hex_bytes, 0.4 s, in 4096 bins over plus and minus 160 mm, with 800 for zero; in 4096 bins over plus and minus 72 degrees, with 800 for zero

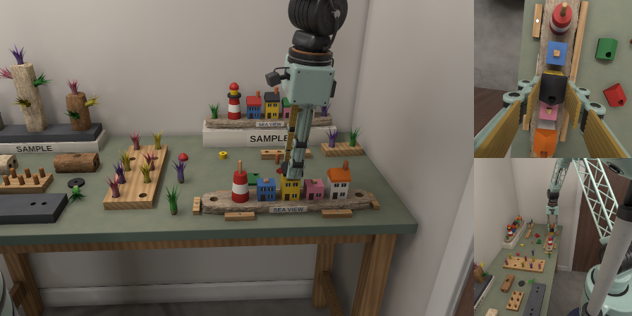R 129 426 787, -8 100 0, -4 -1 100, 43. Base. Camera 544, 0 46 89, 100 1 0

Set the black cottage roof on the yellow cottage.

7FA80183D800800800CF2800800800
